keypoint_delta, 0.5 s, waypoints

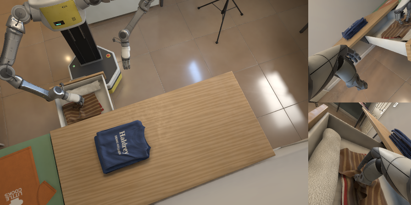R -597 1739 619, 5 100 -1, 99 -5 -11, 9, tips 16 33 134, 17 68 135, 7 47 80, -11 43 71. L -226 1626 907, 2 98 -17, -8 17 98, 79, tips 11 -3 134, 25 -99 135, 7 -99 135, -11 -99 131. Base. Camera 2459, 0 94 33, 100 0 0

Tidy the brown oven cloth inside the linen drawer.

R501490499509502500518498499t500497500i500503500m500500500r500500500 L500500500i500500500m500500500r500500500 B500500500
